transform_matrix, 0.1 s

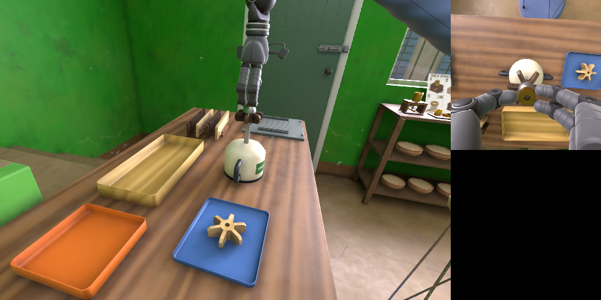R 747 -81 239, 0 1 -100, -9 100 1, 29, tips 0 -27 159, 15 25 161, -15 25 160. Camera 584 529 394, 32 -84 -45, -92 -38 5
matrix: -0.995 -0.095 -0.004 0.747 -0.095 0.995 0.006 -0.081 0.004 0.007 -1.000 0.239; gripper: 0.029; thumb: 0.000 -0.027 0.159; index: 0.015 0.025 0.161; middle: -0.015 0.025 0.160

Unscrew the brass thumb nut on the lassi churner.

matrix: -0.945 0.327 -0.005 0.746 0.327 0.945 0.008 -0.080 0.008 0.006 -1.000 0.239; thumb: 0.000 -0.026 0.159; index: 0.015 0.024 0.160
